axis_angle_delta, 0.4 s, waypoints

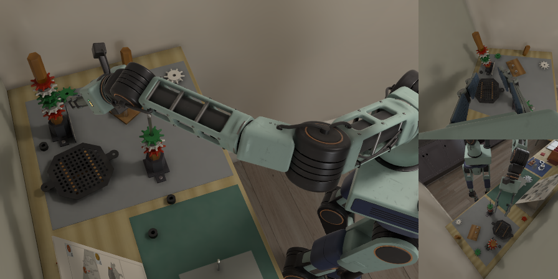R 717 177 1121, 66 -29 -70, -41 -91 0, 56. Base. Camera 164 822 2111, 21 -52 -83, -93 -37 0

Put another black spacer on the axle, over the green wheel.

position: -0.1 0.0 0.1
base: 7.0 -0.6 0.0
